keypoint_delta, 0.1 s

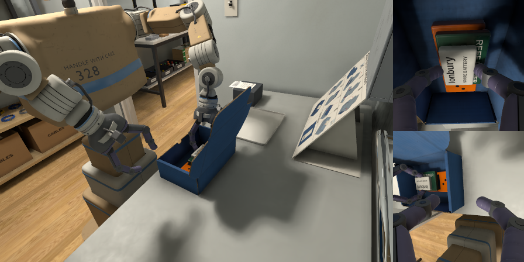R -162 359 450, 49 84 23, -58 51 -63, 49, tips 0 -33 146, 0 32 146. L -19 474 615, -18 95 -25, 82 0 -58, 40, tips 0 29 146, 0 -28 146. Base. Camera 525, -5 54 84, 100 8 0

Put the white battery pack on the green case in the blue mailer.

R500500500504497504497503496t500497500i500503500 L500500500504500497496500503t500503500i500497500 B500500500
